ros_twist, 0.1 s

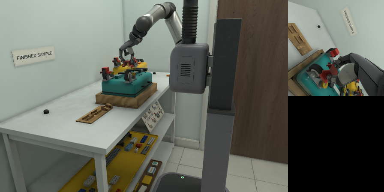R 347 8 992, 0 -22 -98, 100 0 1, 21, tips 12 21 104, 20 54 105, 5 54 105, -8 35 47. Base. Camera -89 971 1153, 33 -89 -31, -94 -34 -1

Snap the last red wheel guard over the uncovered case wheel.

twist: {linear: {x: -0.008, y: 0.012, z: -0.017}, angular: {x: 0.00, y: 0.00, z: 0.00}}
gripper: {position: 0.006}
thumb: {thumb_x: 0.000, thumb_y: 0.000, thumb_z: 0.000}
index: {index_x: 0.000, index_y: 0.000, index_z: 0.000}
middle: {middle_x: 0.000, middle_y: 0.000, middle_z: 0.000}
ring: {ring_x: 0.000, ring_y: 0.000, ring_z: 0.000}
cmd_vel: {linear: {x: 0.000, y: 0.000}, angular: {z: 0.00}}
